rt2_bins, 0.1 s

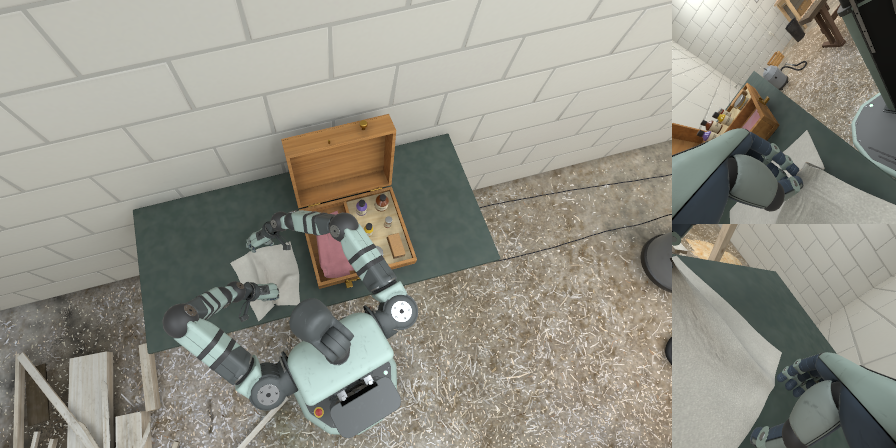R 563 58 903, 1 2 -100, 22 97 2, 56, tips 11 4 104, 19 72 107, 2 73 106, -11 72 103. L 365 107 904, 0 -1 -100, 23 97 -1, 0, tips 14 -31 103, 18 -43 104, 3 -37 105, -11 -38 102. Base. Camera -25 29 2484, 32 -16 -94, -48 -88 -1

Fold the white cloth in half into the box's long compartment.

0 127 130 124 128 128 128 76 128 128 128 128 128 128 128 128 128 128 128 128 128 128 124 128 128 128 255 128 128 128 128 128 128 128 128 128 128 128 128 128 128 128
